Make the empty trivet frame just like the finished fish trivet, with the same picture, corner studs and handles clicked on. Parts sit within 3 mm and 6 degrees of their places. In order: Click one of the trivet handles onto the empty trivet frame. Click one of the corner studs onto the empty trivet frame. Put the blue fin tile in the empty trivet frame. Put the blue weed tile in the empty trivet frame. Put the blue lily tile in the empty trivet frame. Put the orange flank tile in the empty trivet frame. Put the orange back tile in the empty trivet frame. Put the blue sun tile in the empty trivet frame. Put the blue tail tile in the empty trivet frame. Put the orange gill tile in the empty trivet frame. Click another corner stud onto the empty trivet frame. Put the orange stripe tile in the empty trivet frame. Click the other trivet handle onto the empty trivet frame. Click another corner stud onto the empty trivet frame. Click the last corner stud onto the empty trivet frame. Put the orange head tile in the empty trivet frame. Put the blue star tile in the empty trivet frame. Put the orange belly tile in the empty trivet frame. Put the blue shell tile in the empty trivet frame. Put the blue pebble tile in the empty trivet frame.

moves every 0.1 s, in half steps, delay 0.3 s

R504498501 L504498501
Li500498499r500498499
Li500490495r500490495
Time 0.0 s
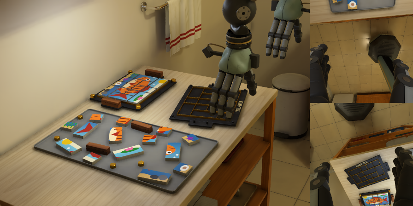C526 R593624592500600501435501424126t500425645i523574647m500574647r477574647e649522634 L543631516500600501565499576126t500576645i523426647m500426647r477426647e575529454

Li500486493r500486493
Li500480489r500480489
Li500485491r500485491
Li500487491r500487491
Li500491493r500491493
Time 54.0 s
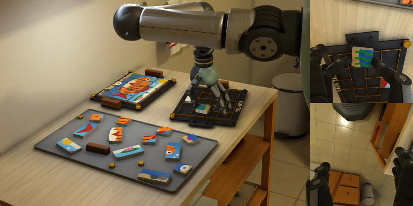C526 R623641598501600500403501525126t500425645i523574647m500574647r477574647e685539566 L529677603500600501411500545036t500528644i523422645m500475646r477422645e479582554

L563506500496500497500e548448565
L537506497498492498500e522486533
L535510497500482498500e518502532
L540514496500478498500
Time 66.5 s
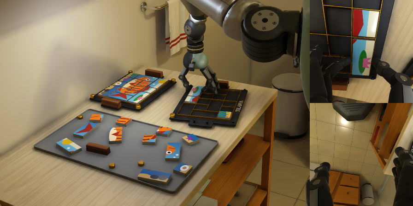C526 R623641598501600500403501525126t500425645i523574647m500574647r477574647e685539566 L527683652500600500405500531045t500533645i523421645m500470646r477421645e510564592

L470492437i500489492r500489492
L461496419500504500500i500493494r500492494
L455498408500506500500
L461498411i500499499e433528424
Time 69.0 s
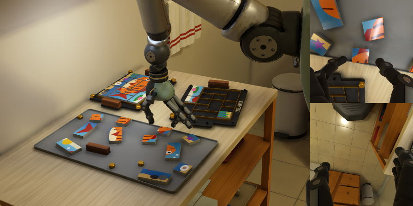C526 R623641598501600500403501525126t500425645i523574647m500574647r477574647e685539566 L494680584501600499409502541059t500539645i523398629m500462646r477399631e488546539

L504520499t500490500m500510500
L502510498t500488500m500512500
L502504498t500498500m500503500r500498498
Lt500495499i500504503m500507499r500500499
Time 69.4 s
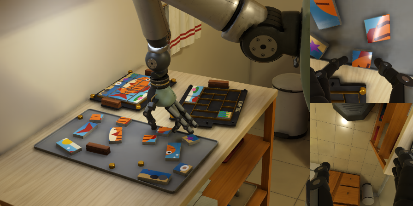C526 R623641598501600500403501525126t500425645i523574647m500574647r477574647e685539566 L495686584502600499409502541050t500534645i523398629m500467646r477400631e486551541

Lt500493498i500506505m500512497r500503503
Lt500492498i500506505r500506505
Lt500490498i500506505m500513497r500506505
Li500506505r500506504
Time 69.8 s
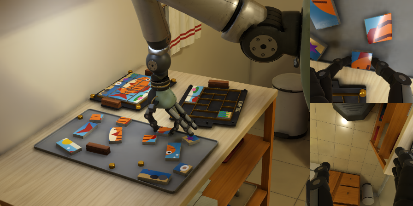C526 R623641598501600500403501525126t500425645i523574647m500574647r477574647e685539566 L495687584502600500409502541037t500529645i523401632m500474646r477402634e485552542

Li500507505r500505503
L503496496i500507504r500504503
L503484496i500506504r500506504
L502468498i500506504m500513496r500505503
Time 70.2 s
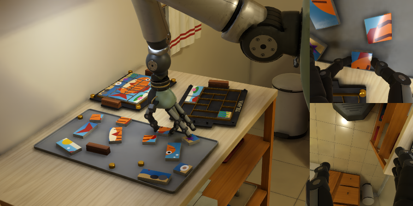C526 R623641598501600500403501525126t500425645i523574647m500574647r477574647e685539566 L495687584502600500409502541036t500528645i523408638m500474646r477410639e485552542

L507458504500494500500i500506504r500501501
L514456513500486500500i500503502r500501500
L529470528500474500500
L544488545500460502500
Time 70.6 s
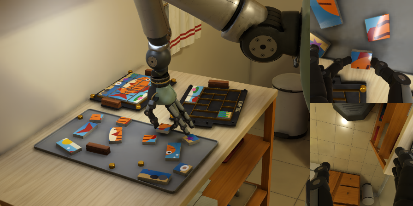C526 R623641598501600500403501525126t500425645i523574647m500574647r477574647e685539566 L496681585502600500408502539036t500527645i523415643m500474646r477414642e487548540

L559498563500448502500i500498499r500503501
L571498575500438502500r500504502
L573496575500438500500
L570496571500440500500i500497498r500504502
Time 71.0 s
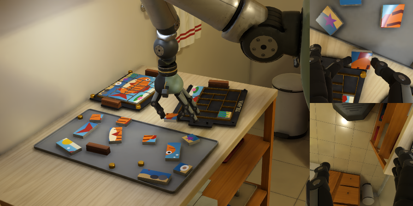C526 R623641598501600500403501525126t500425645i523574647m500574647r477574647e685539566 L505678595502600500401502512036t500527645i523415643m500474646r477416642e486553544

L555498554502454500500
L540498536502468500500
L529496528502476500500
L522494523500478500500i500501500r500502500e506536530
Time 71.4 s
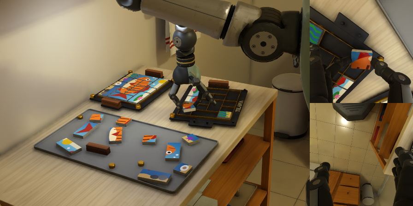C526 R623641598501600500403501525126t500425645i523574647m500574647r477574647e685539566 L518678609502600500404502473036t500527645i523413641m500474646r477420644e482567553

L522496521500478500500e517486536
L526496523502480500500i500502501
L539496538502470500500i500505502e548428565
L557496560500450500500e576416592
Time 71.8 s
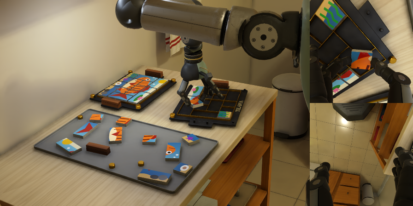C526 R623641598501600500403501525126t500425645i523574647m500574647r477574647e685539566 L525678615502600500412502453036t500527645i523413641m500474646r477423645e482579561

L572496571500438500500i500505502
L572498569500434500500i500505502
L558502556502440498500
L543510541502450498500
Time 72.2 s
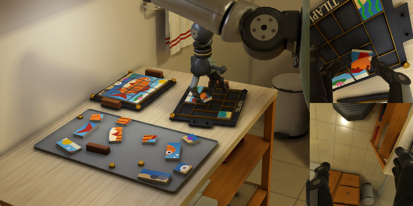C526 R623641597501600500403501525126t500425645i523574647m500574647r477574647e685539566 L534678625501600501428501431036t500527645i523418643m500474646r477423645e492567573

L528514526502464498500
L517514516502478500500
L509508508500490500500
hold
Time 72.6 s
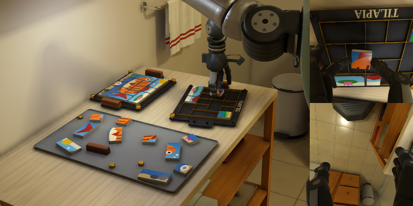C526 R623641598501600500403501525126t500425645i523574647m500574647r477574647e685539566 L546680638501600501464501407036t500527645i523422644m500474646r477423645e507564589

hold
L501498496502500500500
hold
hold
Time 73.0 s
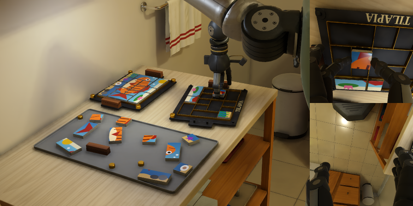C526 R623641598501600500403501525126t500425645i523574647m500574647r477574647e685539566 L547682639501600501468501405036t500527645i523422645m500474646r477423645e508565591

L500504498498500502500
L500510500496498501500
L502508500496498501500
L502504500
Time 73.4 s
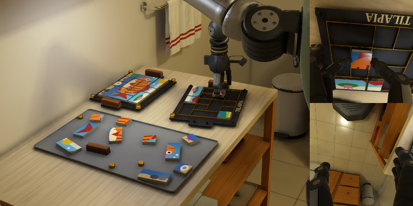C526 R623641598501600500403501525126t500425645i523574647m500574647r477574647e685539566 L547683639500600501468501405036t500527645i523422645m500474646r477423645e509565591

L500502498
hold
hold
hold
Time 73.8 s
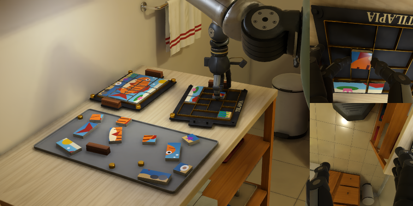C526 R623641598501600500403501525126t500425645i523574647m500574647r477574647e685539566 L547684639500600499469499405036t500527645i523422645m500474646r477423645e510566593

hold
Le509494504
Le523482509
Le533472510
Le538464512
